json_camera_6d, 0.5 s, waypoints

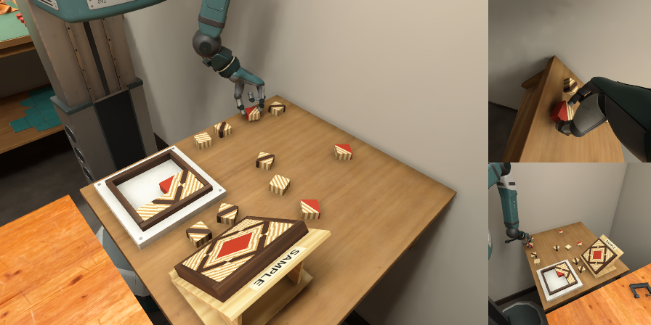R 23 -158 995, 8 89 45, 95 -20 23, 21, tips 15 22 124, 15 71 125, 6 44 67. Base. Camera 575, 0 -75 -67
{"arm": {"position": [0.023, -0.158, 0.995], "rotation": [-0.295, -0.411, 0.863, 0.952, -0.201, 0.229], "gripper": 0.021, "thumb": [0.015, 0.022, 0.124], "index": [0.015, 0.071, 0.125], "middle": [0.006, 0.044, 0.067]}, "base": [0.000, 0.000, 0.000]}

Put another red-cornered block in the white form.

{"arm": {"position": [-0.028, -0.148, 0.909], "rotation": [-0.087, -0.448, 0.890, 0.996, -0.058, 0.068], "gripper": 0.006, "thumb": [0.015, 0.028, 0.123], "index": [0.016, 0.064, 0.124], "middle": [0.006, 0.045, 0.064]}, "base": [0.000, 0.000, 0.000]}
